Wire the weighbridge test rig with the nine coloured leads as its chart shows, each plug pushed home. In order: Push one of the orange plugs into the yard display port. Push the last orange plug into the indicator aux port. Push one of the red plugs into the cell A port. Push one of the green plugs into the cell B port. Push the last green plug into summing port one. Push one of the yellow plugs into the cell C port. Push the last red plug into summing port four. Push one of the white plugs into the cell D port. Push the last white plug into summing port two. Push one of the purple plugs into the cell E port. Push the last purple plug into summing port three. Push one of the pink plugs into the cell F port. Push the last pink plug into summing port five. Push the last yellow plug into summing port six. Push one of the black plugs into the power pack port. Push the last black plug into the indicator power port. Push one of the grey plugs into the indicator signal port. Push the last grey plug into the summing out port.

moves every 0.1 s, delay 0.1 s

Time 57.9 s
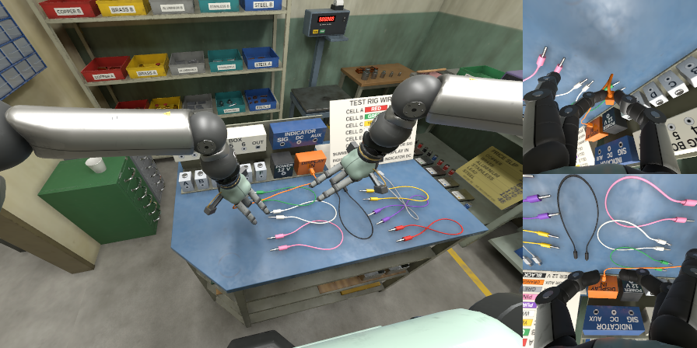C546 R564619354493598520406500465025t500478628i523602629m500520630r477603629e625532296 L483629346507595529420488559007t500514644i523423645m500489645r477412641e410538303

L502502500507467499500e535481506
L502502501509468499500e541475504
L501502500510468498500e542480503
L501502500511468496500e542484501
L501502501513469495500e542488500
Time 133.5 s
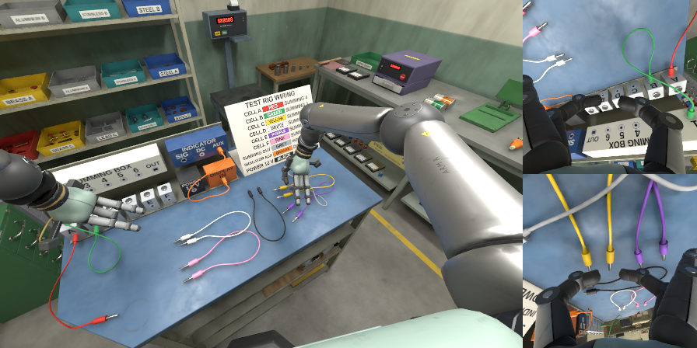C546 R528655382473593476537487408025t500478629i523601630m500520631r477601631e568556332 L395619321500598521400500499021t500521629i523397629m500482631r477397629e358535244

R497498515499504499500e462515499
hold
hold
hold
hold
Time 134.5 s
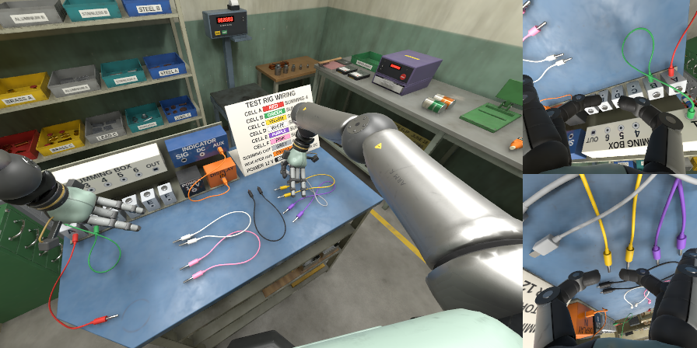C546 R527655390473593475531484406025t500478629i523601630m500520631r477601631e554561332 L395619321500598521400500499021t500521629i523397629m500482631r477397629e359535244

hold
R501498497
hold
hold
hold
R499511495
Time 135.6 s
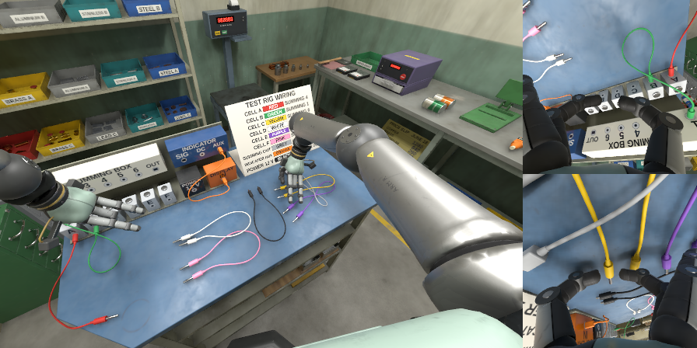C546 R525664388472593475530484406025t500478629i523601630m500520631r477601631e552567331 L395619321500598521400500499021t500521629i523397629m500482631r477397629e359535244

R501506497
hold
R502505496t500498503
Rt500497504
hold
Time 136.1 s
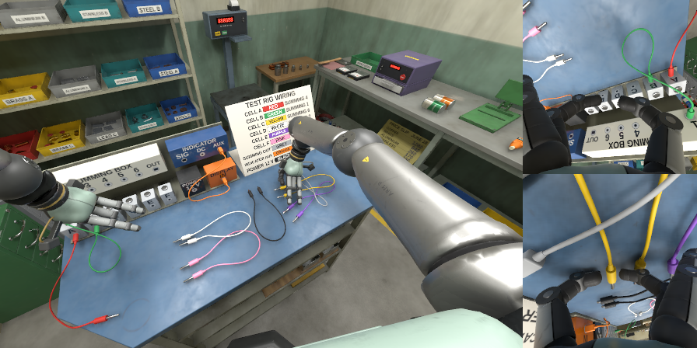C546 R525665389472593476530485406022t500480626i523601630m500520630r477601631e550569331 L395619321500598521400500499021t500521629i523397629m500482631r477397629e359535244

Rt500496505
R503504495t500495505
R503501496
R504499496t500494505
R505501497t500494505
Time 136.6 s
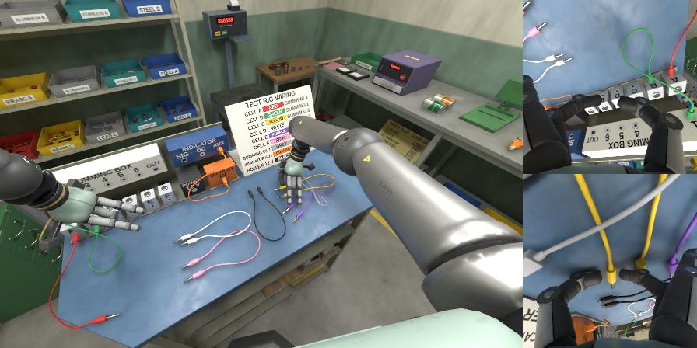C546 R525665389472593476530485406022t500480628i523601630m500520630r477601631e551568331 L395619322500598521400500499021t500521629i523397629m500482631r477397629e359535244

R505503498
R504504497
Rt500494504
hold
hold
Rt500500501m500498500
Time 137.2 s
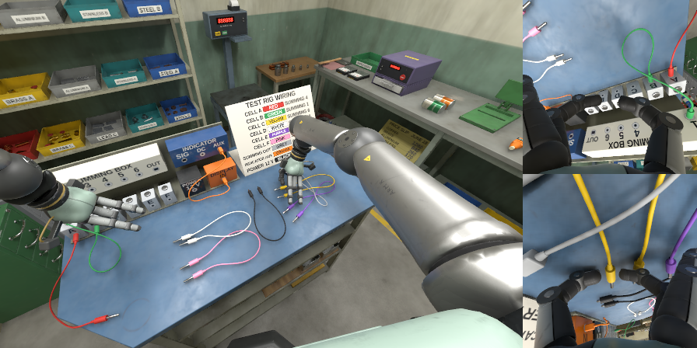C546 R525665389472593476531485406024t500479629i523601630m500520630r477601631e551568331 L395619322500598521400500499021t500521629i523397629m500482631r477397629e359535244

Rt500504500m500495500
hold
Rm500495500
Rt500502501m500495500
Rt500502501m500495500
Rt500502501m500495500
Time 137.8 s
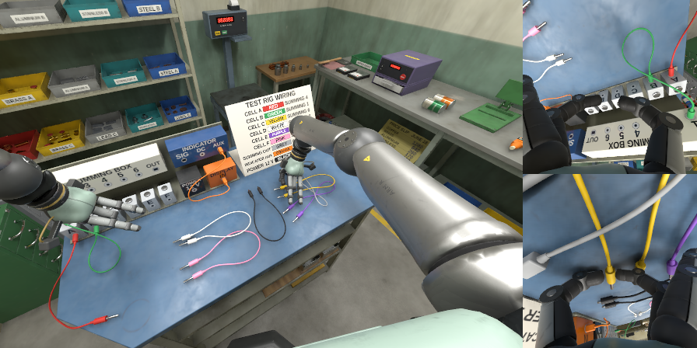C546 R526665389472593476531485406013t500483628i523601630m500514630r477601631e551568331 L395619321500598521400500499021t500521629i523397629m500482631r477397629e359535244

Rt500500501m500501500
Rt500502499i500500499m500493496r500501499
Rt500508495i500498502m500483489r500498502
Rt500513492i500495504m500475482r500495504
Rt500514492i500494505r500493506
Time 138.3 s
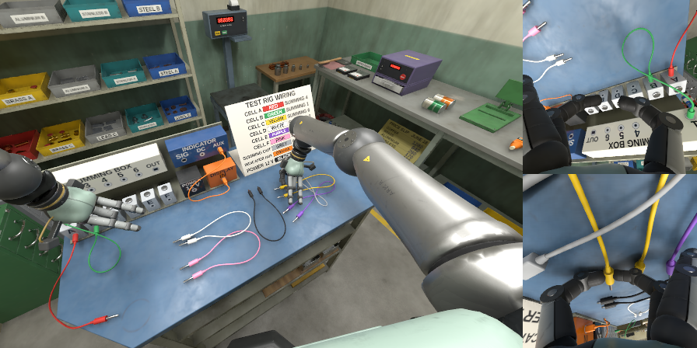C546 R526665389472593476530485406009t500485627i523599632m500511630r477600631e551568331 L395619321500598521400500499021t500521629i523397629m500482631r477397629e359535244

R503499496t500515491i500493505m500475482r500493506
R503493496501500500500i500493505r500494505
R504485495503500500500t500516491m500475482r500495504
R507476492505498498500t500513493i500494504m500479486r500496503
R510470489508497497500t500509496i500493504m500484491r500496503
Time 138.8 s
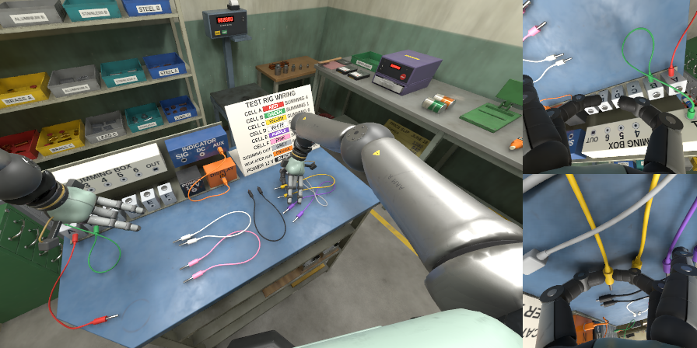C546 R526663388473594478530486406008t500485628i523590639m500510630r477591639e556564331 L395619321500598521400500499021t500521629i523397629m500482631r477397629e359535243

R512465488512496496500i500495503m500485491r500498501e558474495
R515461487514495495500t500508496m500487492e556476490
R517457489515496494500i500498501
R519454493514498495500r500503498
R521451500512500496500
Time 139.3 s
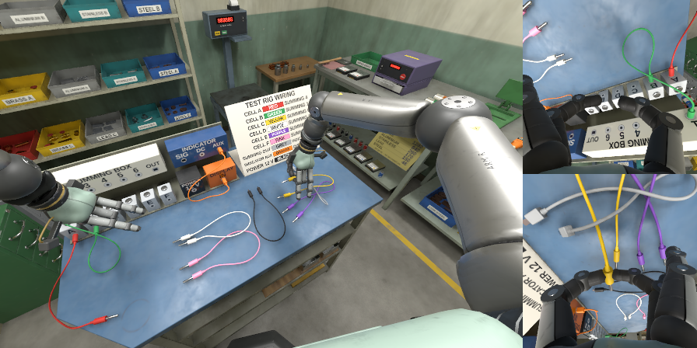C546 R533644383482598498536505407008t500485629i523584643m500510631r477584643e587549327 L395619321500598521400500499021t500521629i523397629m500482631r477397629e358535244

R522450507509501498500
R522448512507503499500i500499500
R523449513506504500500e511475489
R523449513506504500500t500509495i500498501m500486491e507471489
R522448513506504500500t500508496i500497501m500487492e505469488
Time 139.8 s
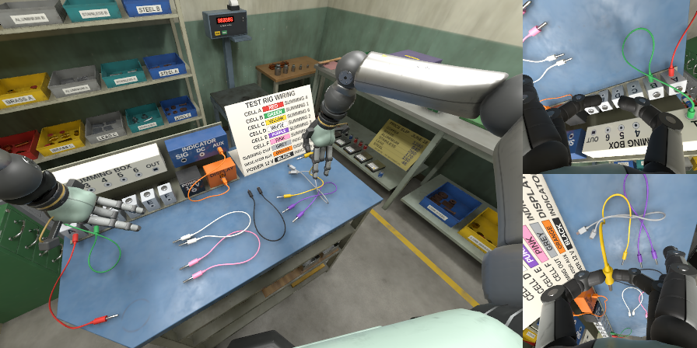C546 R545616388486598516533520408008t500485629i523582644m500510631r477585643e600535319 L395619321500598521400500499021t500521629i523397629m500482631r477397629e359535244

R520448512506505501500e503472489
R517447512506506501500e501471488
R515448510506507501500i500498501e499475490
R513448510506508501500e498478490
R512448509506508502500e496475489
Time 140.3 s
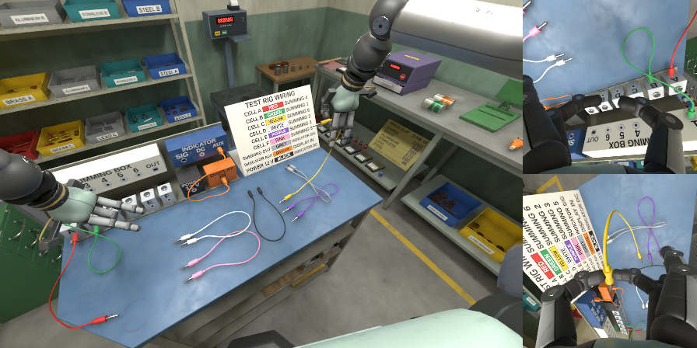C546 R555588396486595529523531408008t500485629i523578645m500510631r477585643e603520312 L395619321500598521400500499021t500521629i523397629m500482631r477397629e359535244

R511448509506508502500e494476490
R511449508506508502500e494481492
R511452508506508502500e492480491
R510456507506507502500e491479491
R508463506505506502500e491484494
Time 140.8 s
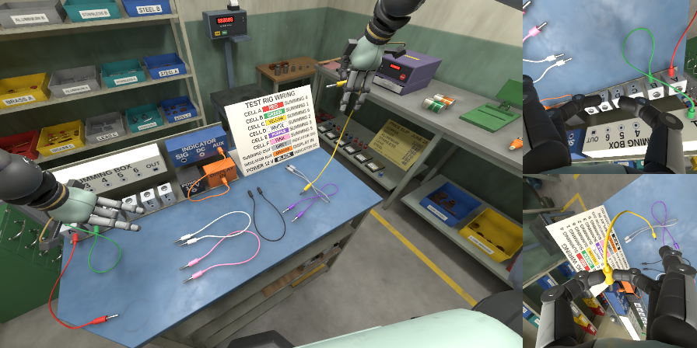C546 R561560401488590541508542410008t500485629i523577645m500510631r477585642e602508306 L395619321500598521400500499021t500521629i523397629m500482631r477397629e359535244

R505474504504504501500
R503490500
R501498499
hold
hold
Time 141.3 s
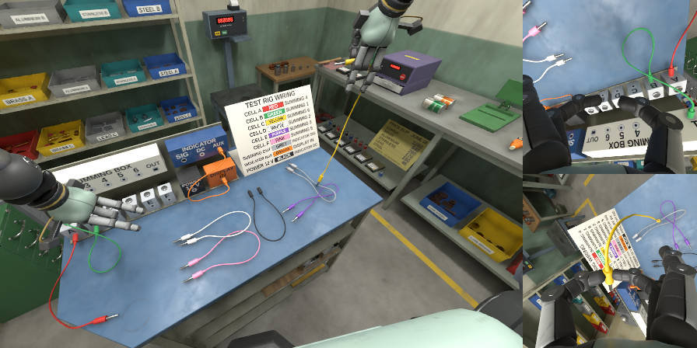C546 R564549404489588547502547412008t500485629i523577645m500510631r477585642e600503303 L395619321500598521400500499021t500521629i523397629m500482631r477397629e359535244

hold
hold
hold
R500499499
hold
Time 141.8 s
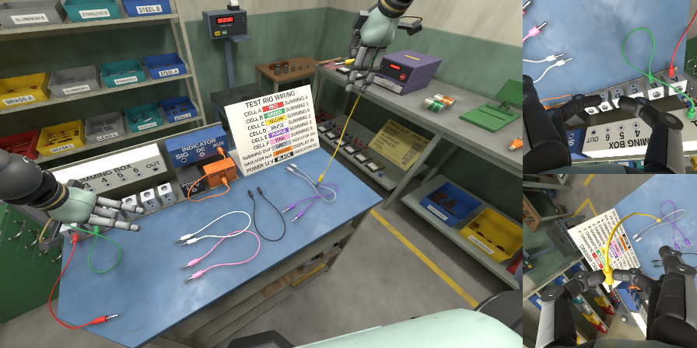C546 R564549404489588547502547412008t500485629i523577645m500510631r477585642e600503303 L395619321500598521400500499021t500521629i523397629m500482631r477397629e359535244

R500500499
hold
R500499499
hold
hold
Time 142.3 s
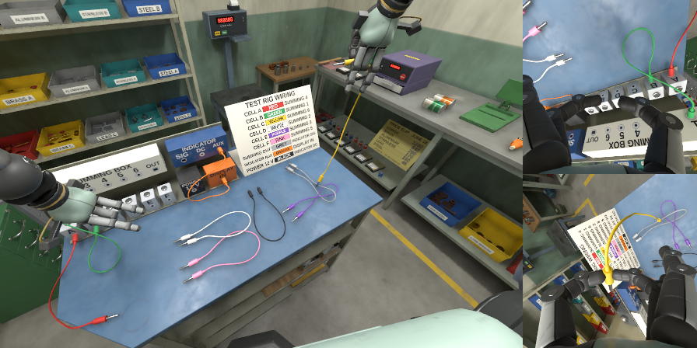C546 R563550404489588547502547412008t500485629i523577645m500510631r477585642e600503304 L395619321500598521400500499021t500521629i523397629m500482631r477397629e359535244

R500493497500501501500
R498486495
R492483488499504503500e494490496
R486485481499508505500e498488491
R479490470498512508500e505492488
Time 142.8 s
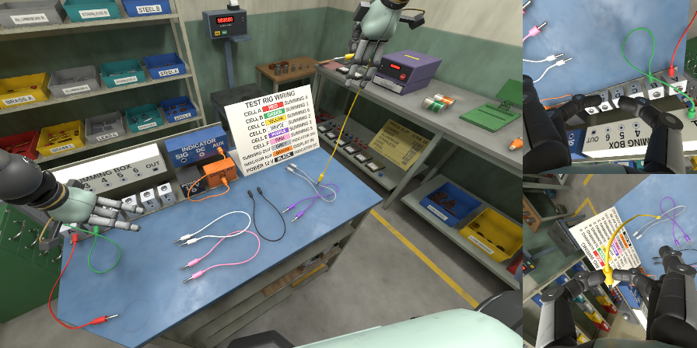C546 R562545402488588546498546411008t500485629i523577645m500510631r477586642e598501302 L395619321500598521400500499021t500521629i523397629m500482631r477397629e358535244

R472495461497516510500t500510494m500485490r500503498e509493485
R467498455497518512500t500511493m500482488e510495486
R465500453496520514500t500513491m500480486e509495486
R464501452495520514500t500515490m500478484e506494487
R463501452495520514500t500516489m500475481e503494491
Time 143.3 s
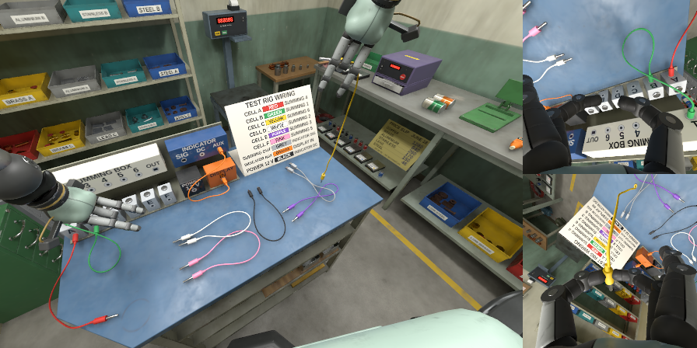C546 R545542382484587547463539416008t500485629i523577645m500510631r477586642e604497294 L395619321500598521400500499021t500521629i523397629m500482631r477397629e359535244

R463502452495520514500t500517488m500474480e501496495
R464501452495520514500e498496497
R463501451494520514500e494495498
R463501452494520514500e491493499
R463501452494520514500e488491500
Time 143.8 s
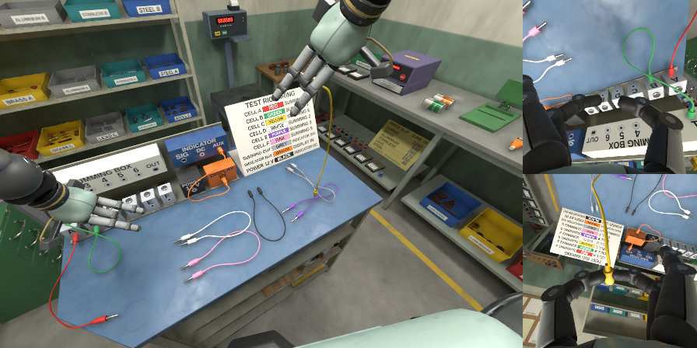C546 R525543356480586547426518435007t500485629i523577645m500510631r477586642e604494290 L395619322500598521400500499021t500521629i523397629m500482631r477397629e359535244

R463501452494520514500e486489500
R465501454494519514500e483488500
R467501457494518513500e481488500
R471501462494516512500e481489500
R477501468495513510500
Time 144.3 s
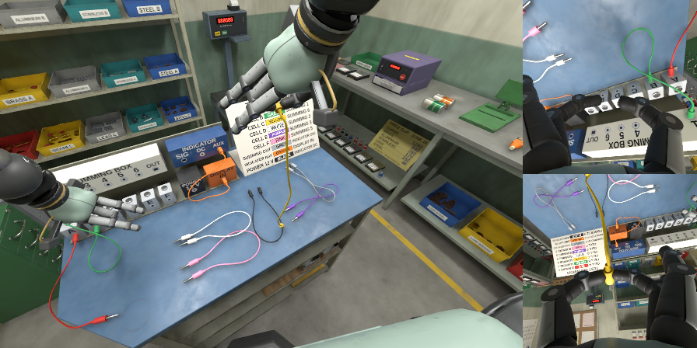C546 R505544332475585547407491466007t500485629i523577645m500510631r477586642e596487289 L395619322500598521400500499021t500521629i523397629m500482631r477397629e359535244

R488500482497507505500
hold
R502499499499500501500t500514491i500499500m500478485r500502499
Rt500510493i500497501m500483489r500501500
Rt500508495i500498501m500487492
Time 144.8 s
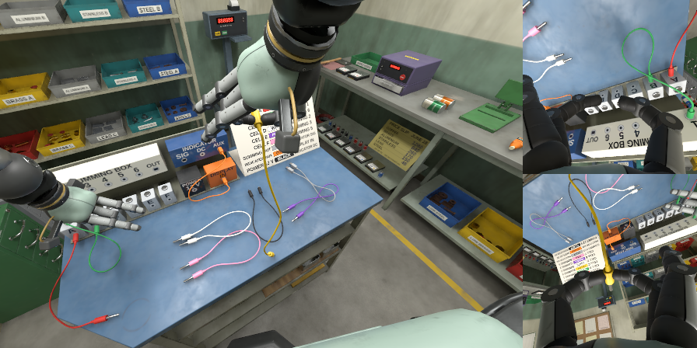C546 R498544323473585546404482478007t500485629i523577646m500510631r477586642e592484289 L395619322500598521400500499021t500521629i523397629m500482631r477397629e359535245

Ri500499500r500501499 B500501502
Ri500501499 B498509511
B495523527
B491537542
B488546553
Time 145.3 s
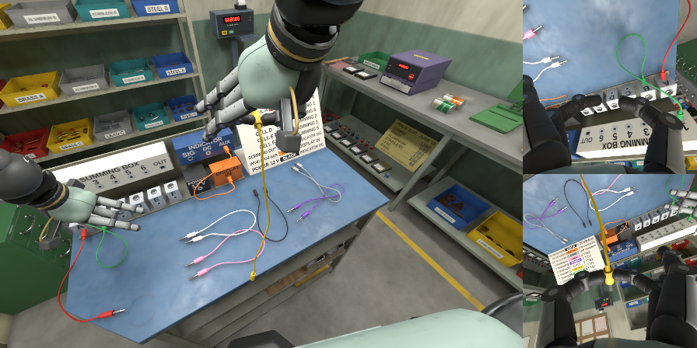C546 R498544323472585545405480478008t500485629i523575646m500510631r477584643e589485288 L394619321499598521400499499021t500521629i523397629m500482631r477397629e356535243

R491498495 B487552560
B487551559
Ri500501500r500505497 B488547555
B490537544
B494525530
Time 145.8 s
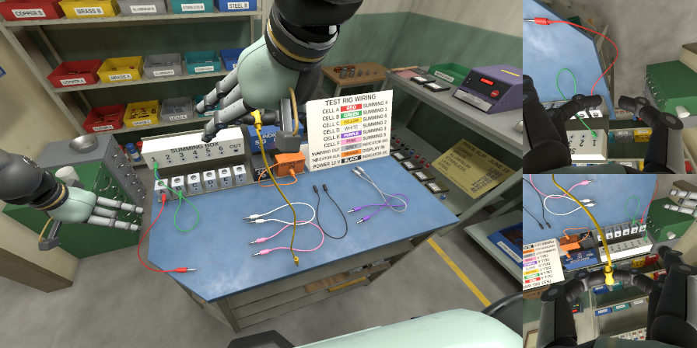C546 R498544323473585546404482478008t500485629i523576645m500510631r477584643e594484289 L396620322501598521400501499021t500521629i523397629m500482631r477397629e361535244

B498511514
hold
hold
hold
hold
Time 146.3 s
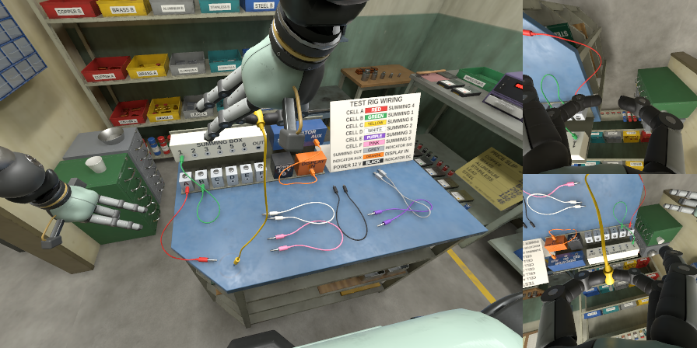C546 R499544324473585545404481478008t500485629i523577645m500510631r477588641e592485289 L396619322500598521400500499021t500521629i523397629m500482631r477397629e359535245

hold
hold
hold
hold
hold
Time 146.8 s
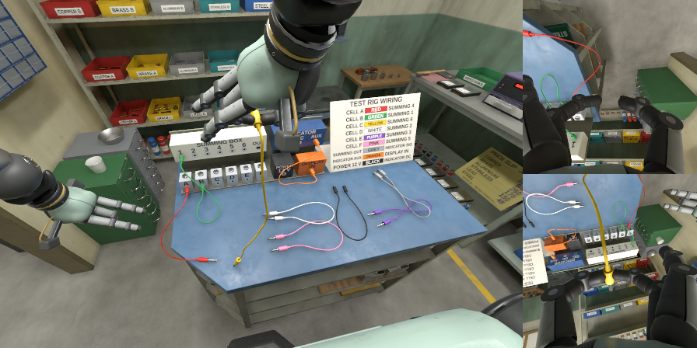C546 R498544323473585546404481478008t500485629i523577645m500510631r477588641e592484289 L395619322500598521400500499021t500521629i523397629m500482631r477397629e359535245

hold
hold
hold
hold
R496513505499500500500
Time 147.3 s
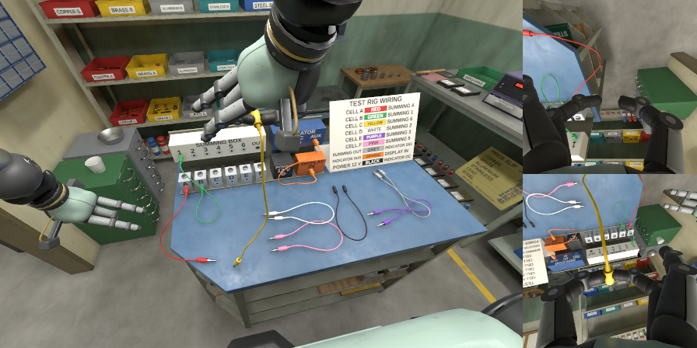C546 R498544323473585546404481478008t500485629i523577645m500510631r477588641e592485289 L395619322500598521400500499021t500521629i523397629m500482631r477397629e359535244

R491528511
R486539516498500500500
R484544519497500500500m500486491e478512527
R482548520497500500500e476514528
R482549519498500500500t500510493i500501500m500483489
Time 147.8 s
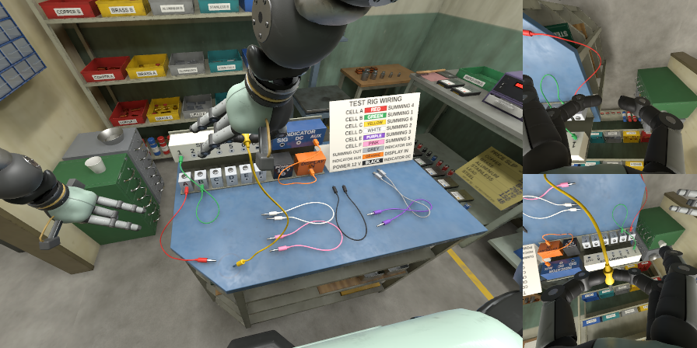C546 R492560330474586543404481479008t500485629i523577645m500510631r477588641e584488299 L395619322500598521400500499021t500521629i523397629m500482631r477397629e359535244

R482549519498500500500t500512492m500481487
R482549520498500500500t500514491m500479485
R482550521498499500500t500515490m500476483e474526527
R482550521497499500500t500517488m500474480e474527525
R482550521497500501500i500499500e475531524
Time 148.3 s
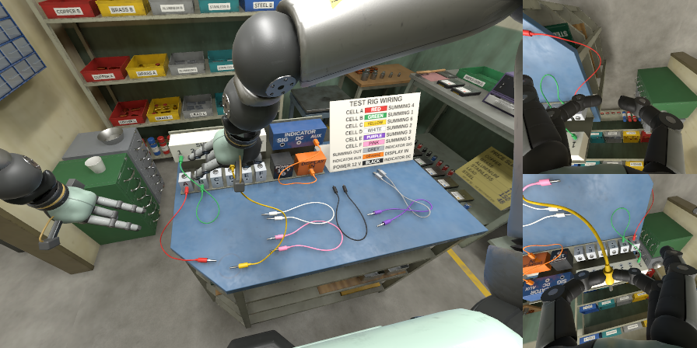C546 R481588342475589538404482480007t500485629i523578645m500510631r477588641e569500314 L395619322500598521400500499021t500521629i523397629m500482631r477397629e359535244

R481550520498500501500e474533522
R481550520498500500500e473534519
R481550521498500500500e473535517
R482549522498500500500e475537515
R482549521498500500500e474537512
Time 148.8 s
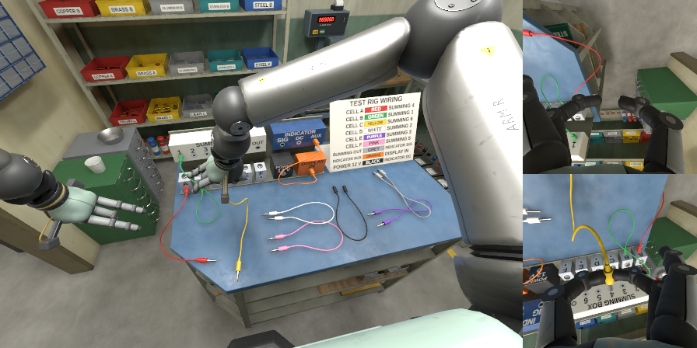C546 R471616354476591534404481481007t500485629i523577645m500510631r477588641e554517325 L395619321500598521400500499021t500521629i523397629m500482631r477397629e359535244

R483548520498500501500e475537509
R484545520498500501500e476536506
R488540519e479534504
R492534516e484528502
R496530514500500501500
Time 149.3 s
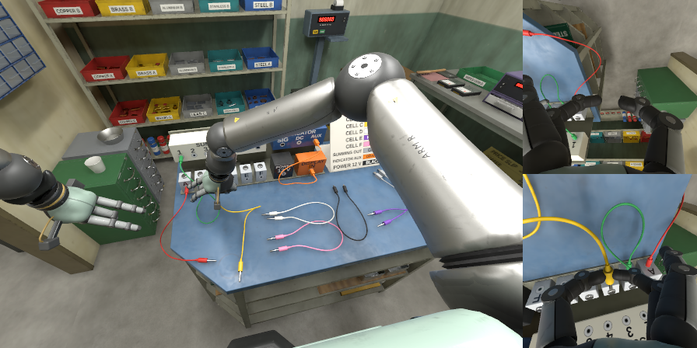C546 R462642365476593530403481482007t500485629i523577645m500510631r477588641e541536330 L395619321500598521400500499021t500521629i523397629m500482631r477397629e359535244

R498525512
R499522511t500515489m500476482
R499517508t500512492i500498501m500481487r500499500
R500509504t500509495i500497501m500484491r500498501
Ri500498501m500485491r500499500e499506500
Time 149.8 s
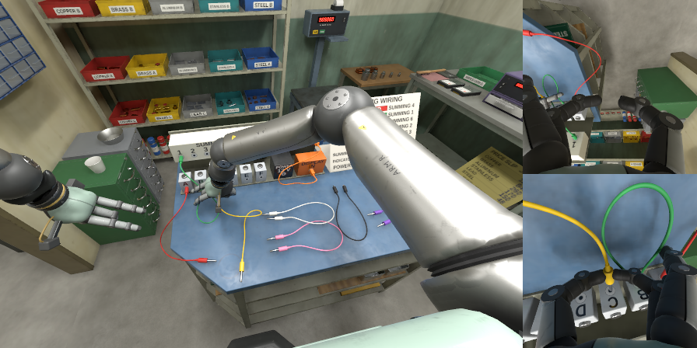C546 R460656372476593529404481482007t500485629i523577645m500510631r477588641e536548330 L395619321500598521400500499021t500521629i523397629m500482631r477397629e359535244

Ri500501500r500503498
hold
hold
hold
R501500505
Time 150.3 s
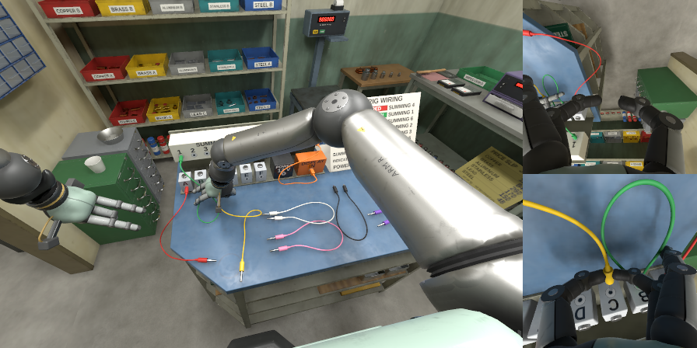C546 R460656372476592530404481482007t500485629i523577646m500510631r477584643e537548330 L395619321500598521400500499021t500521629i523397629m500482631r477397629e359535244

R500500510
R500500511
R499500510
R499499509500500500500
R499498509
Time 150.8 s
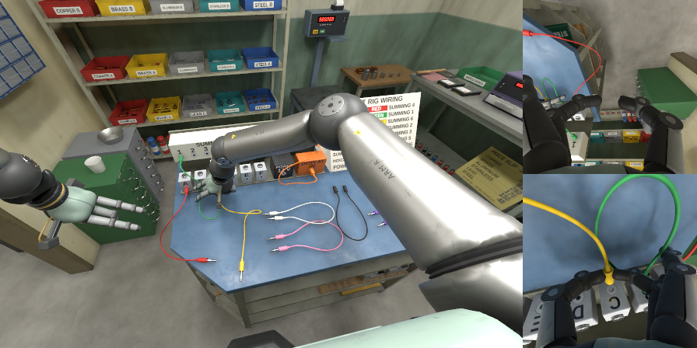C546 R459657377476592530404481482007t500485629i523577646m500510631r477585643e535550330 L395619321500598521400500499021t500521629i523397629m500482631r477397629e359535244

R499499509
R500499508
Rt500511494m500483489r500504497
Rt500512493m500480487
R501500501500500500500t500514492m500478485
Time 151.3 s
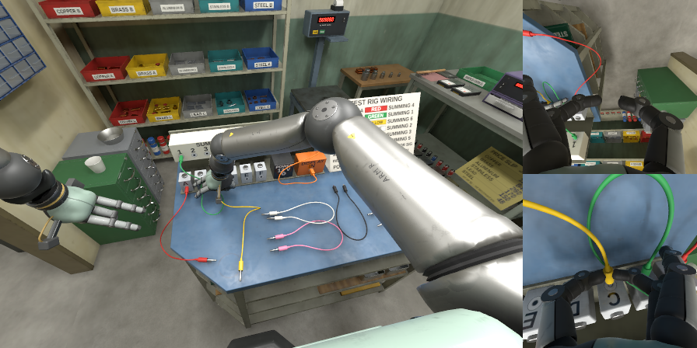C546 R458657381476593529404481482007t500485629i523577646m500510631r477585643e533552330 L395619322500598521400500499021t500521629i523397629m500482631r477397629e359535244

R501499500t500515490m500476482
Rt500517489m500474480
Rm500473479
hold
Ri500501499m500474480r500507495
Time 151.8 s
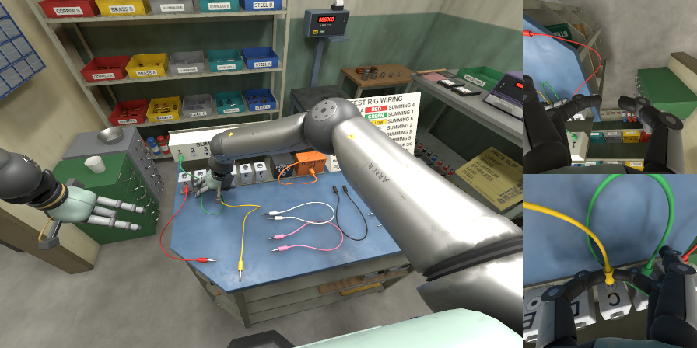C546 R458657381476593529404481482007t500486629i523577646m500510631r477584643e533552329 L395619321500598521400500499021t500521629i523397629m500482631r477397629e359535244

Rt500511493i500509495m500482487r500506496
Rt500502498i500517491m500497496r500512492
Rt500497500i500518490m500506499r500519486
Rt500496500i500513491m500507499r500516487
Rt500496500i500510492m500507500r500509492
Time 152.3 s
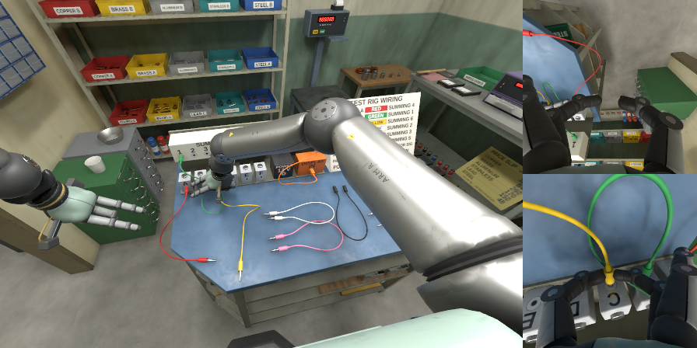C546 R458657381476593529404481482011t500484628i523594636m500513630r477596635e533552329 L395619321500598521400500499021t500521629i523397629m500482631r477397629e359535244

Rt500497500i500507494m500503500
Rt500499500i500507494r500502498
R502499496i500503497m500499500
R504499487501500501500r500502498
R505498482501501502500
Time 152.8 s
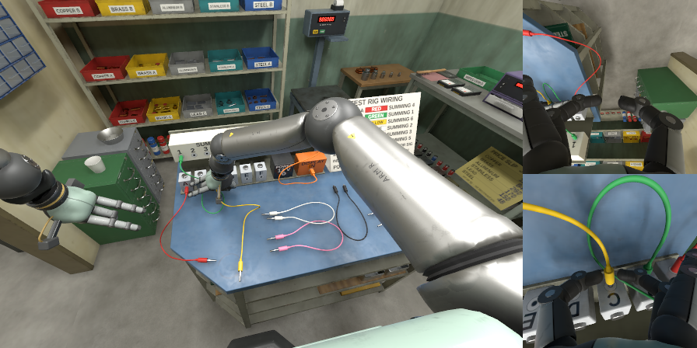C546 R459657380476593530404481482018t500481629i523602630m500517630r477597634e533551329 L396619321500598521400500499021t500521629i523397629m500482631r477397629e359535244

R505498488
Rr500504496
hold
hold
hold
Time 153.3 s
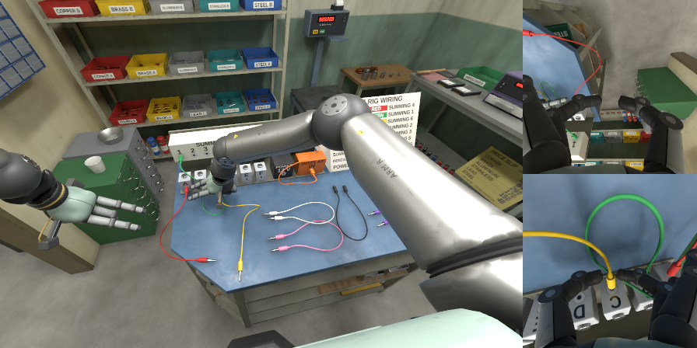C546 R460657376475592530404479483018t500481629i523602629m500517630r477595635e537550330 L395619321500598521400500499021t500521629i523397629m500482631r477397629e359535244

hold
Rt500502500m500498500r500507494
R501499499t500505500m500496500
Rm500495500r500507494
Rt500504500
Rt500502499i500499501m500496498r500503497
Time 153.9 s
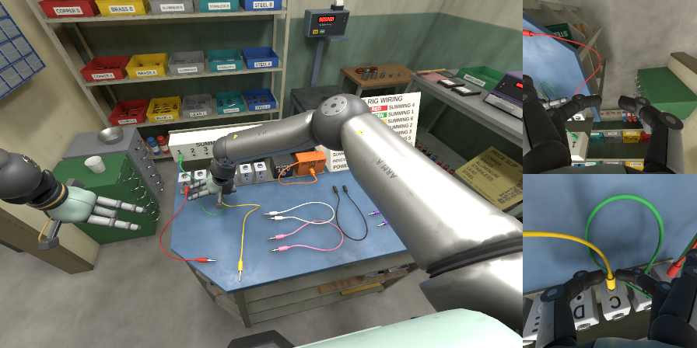C546 R459657376475592530404480483011t500485629i523602629m500513630r477599632e537550330 L395619321500598521400500499021t500521629i523397629m500482631r477397629e359535244

Rt500499500i500501500m500500501r500502498
Rt500501501m500500501r500502498
Rt500504498i500497502m500493497r500501499
R501499500t500500501i500498501m500499500r500502498
R500499505t500501500i500502498r500504496
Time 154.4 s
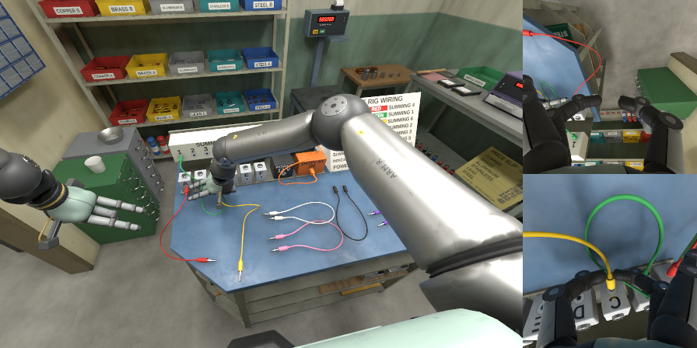C546 R459657376475592530404480483006t500487629i523601630m500510630r477600632e537550330 L395619321500598521400500499021t500521629i523397629m500482631r477397629e359535244

R498500509500499501500i500504496m500503502r500504496
R498500511i500506494m500502501r500503498 L501499499
R499498515t500499501i500504496
R498498517r500504496
R498498516t500498502r500502498
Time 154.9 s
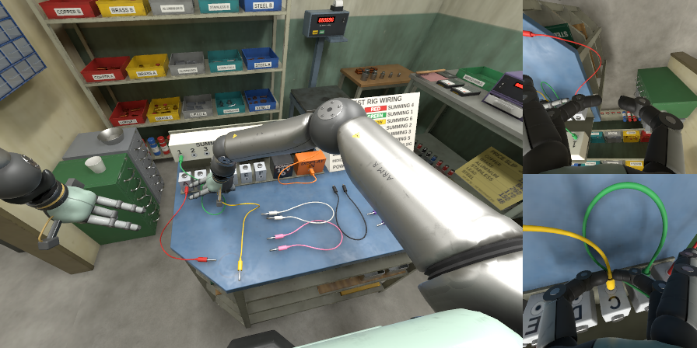C546 R458658380474592529404479482005t500488627i523599632m500511631r477600631e535552331 L395619322500598521400500499021t500521629i523397629m500482631r477397629e359535245

Rt500498503
R500497507
R501497503t500498504
R502498500
R502499500t500498503
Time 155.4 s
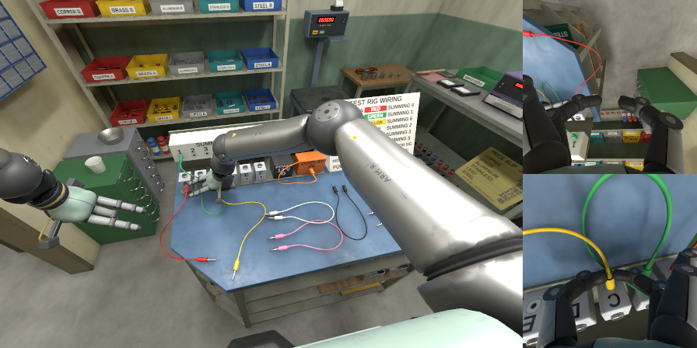C546 R458657381474592530404479482006t500488628i523599633m500511631r477602629e534553330 L395619322500598521400500499021t500521629i523397629m500482631r477397629e359535245

R501499500500500500500
hold
hold
R502495498t500496502m500503500 L513503497498510500500t500501500m500498500
R502491496t500491501m500506500e500492500 L525508496497520499500
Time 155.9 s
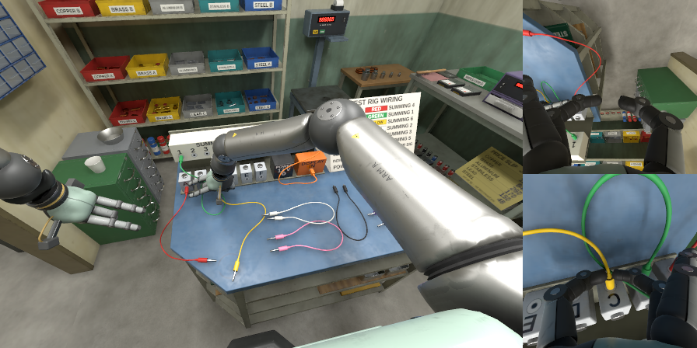C546 R458657380474592530404479482006t500487630i523599633m500511631r477602629e535552330 L395619321500598521400500499021t500521629i523397629m500482631r477397629e359535244

R503483492t500493499m500507500e501484500 L534512494496527499500
R504474487e508480501 L539514492496531498500t500501500
R508464482t500499498e513474501 L542515491497534497500
R511458479500500499500e517470500 L543515492498536496500
R519459479500499498500e522470499 L544516492499537495500
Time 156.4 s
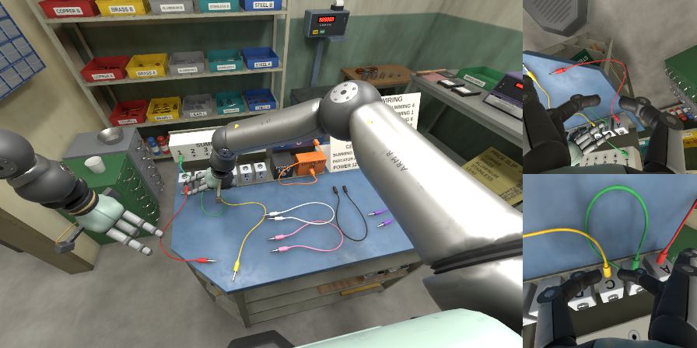C546 R460647375474592530404479482020t500480630i523599633m500518631r477602629e540543330 L413626318511599511412505548024t500521629i523397629m500480631r477397629e362534253

R528465482499499498500e528474499 L544515493500536493500
R541475485499498497500e535477498 L544516492501535492500
R551482489499497497500e541480497 L544516493502535492500
R558488490498497496500e545485495 L542518493502533492500
R560491491498497496500e546488493 L538520494503529492500
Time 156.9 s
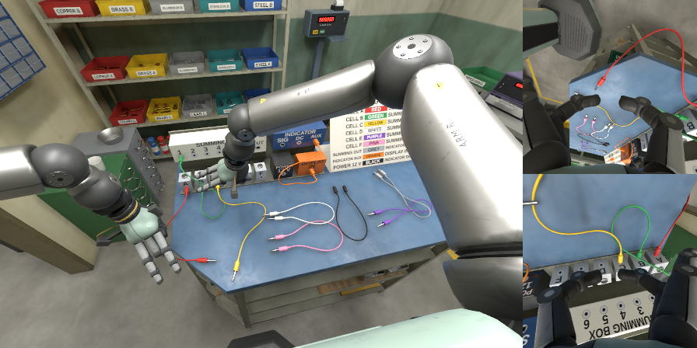C546 R477630366477593529404482479021t500480629i523599633m500518631r477602629e558528329 L437636314527596498464512592024t500522629i523397629m500480631r477397629e369536268

R561493491498497495500e547489490 L528525495503521493500
R560491492498497495500e547490487 L518529496502512495500
R559492491499497496500e548497485 L510529497501505498500
R558492492499497496500e550505484 L506525499501502499500
R560492492498497495500 L503515499
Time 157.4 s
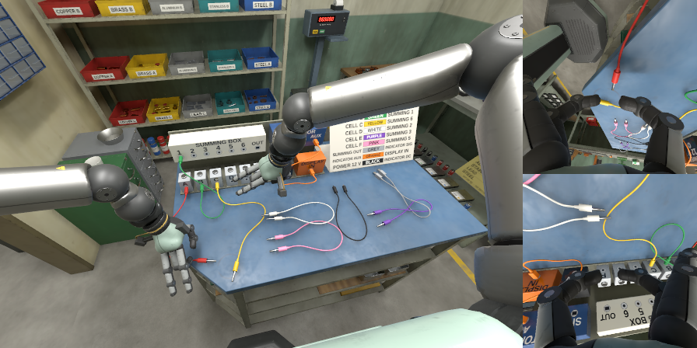C546 R509626361482595525404489474021t500480629i523599633m500518631r477602629e585522323 L450650312534594490498511599024t500522629i523397629m500480631r477397629e375544278

R560491492498497495500
R558492491499497496500e544509475 L500500499
R559491491499497496500e545514472
R557492492499497496500e538511471
R554492493498497496500
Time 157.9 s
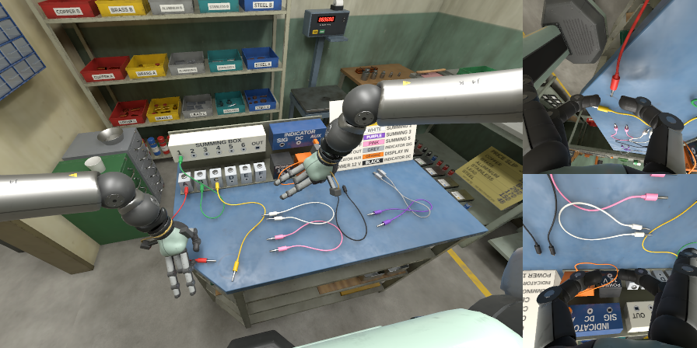C546 R541622357488597522405495468021t500480629i523599633m500518631r477602629e612527309 L451654312534593491499510599024t500522629i523397629m500480631r477397629e375546280

R546493494498497496500
R537494495499498497500
R522497496
hold
hold
